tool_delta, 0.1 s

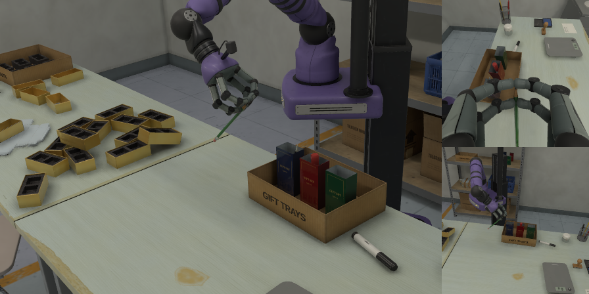R 21 510 1248, 51 70 -50, -70 0 -72, 0, tips 18 -8 130, 18 5 130, -18 9 130, -18 -8 130. Camera 763, -3 44 90, 100 8 0

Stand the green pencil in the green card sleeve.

R547486514506516496500t500501499i500498499m500497498r500503498
